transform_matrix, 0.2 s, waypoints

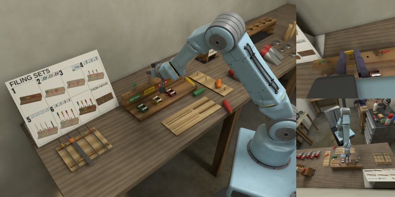R 656 -162 161, 77 -39 -50, -45 -89 0, 19. Camera 260 765 819, 31 -71 -63, -92 -39 -1
matrix: 0.444 -0.452 0.774 0.656 -0.225 -0.892 -0.392 -0.162 0.867 0.000 -0.498 0.161; gripper: 0.019

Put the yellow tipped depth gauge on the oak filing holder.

matrix: 0.420 -0.451 0.788 0.654 -0.284 -0.890 -0.357 -0.166 0.862 -0.074 -0.502 0.156; gripper: 0.000
